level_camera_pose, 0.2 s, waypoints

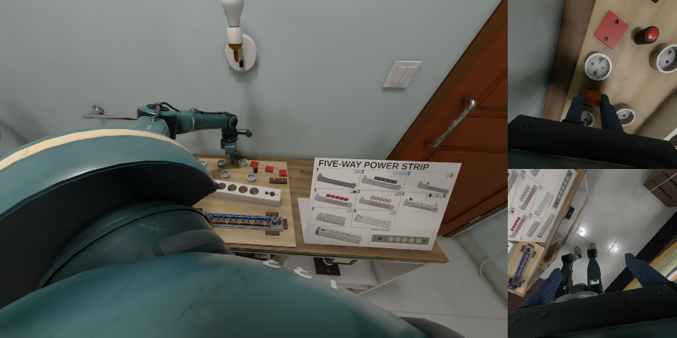R 381 162 4, 0 100 0, 68 0 -73, 110. L -103 550 623, 0 100 0, 6 0 -100, 27. Base. Head 47 45. Camera 600, 0 70 71, 100 0 0
R595541251500600500568500427110 L474637406500600500506500400027 B500500500 E500500

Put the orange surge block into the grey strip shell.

L473631399500600500504500400001
